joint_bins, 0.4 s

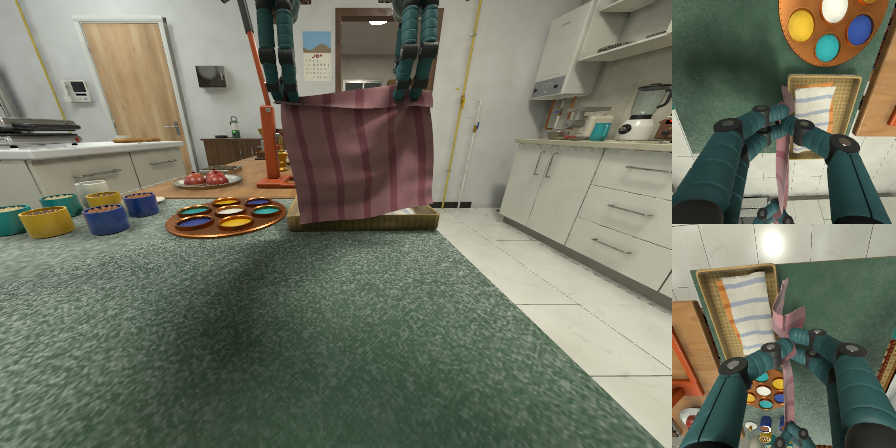R joints 122 50 -71 79 99 -100 -123, 573 -102 237, 6 0 -100, -100 0 -6, 0, tips 0 1 142, 12 13 144, -12 11 145. L joints 140 48 -101 78 -62 83 54, 570 73 234, 6 0 -100, 100 0 6, 0, tips 0 5 141, 12 -3 143, -12 -2 144. Torso joints 398. Base. Head 0 22. Camera 190 0 182, 93 0 -38, 0 -100 0

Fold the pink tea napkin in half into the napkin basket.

128 128 128 128 128 128 128 0 128 128 128 128 128 128 128 128 128 128 128 128 128 128 128 128 0 128 128 128 128 128 128 128 128 128 128 128 128 128 128 128
